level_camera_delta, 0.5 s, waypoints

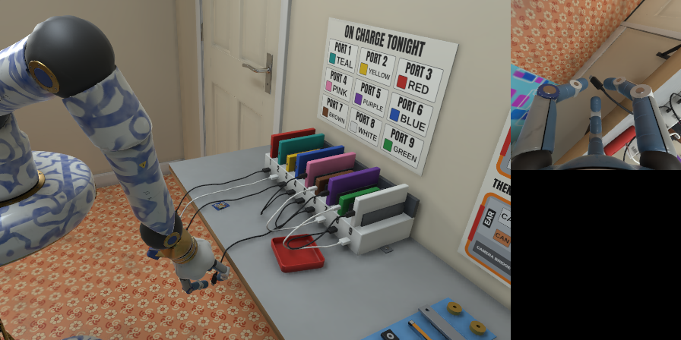R -79 631 652, 28 85 44, 61 -51 61, 28, tips 0 -22 147, 19 11 147, -19 11 146. Base. Camera 1367, 2 47 88, 100 -4 0

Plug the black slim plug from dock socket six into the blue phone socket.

R503513507500499499499t500501500m500500500
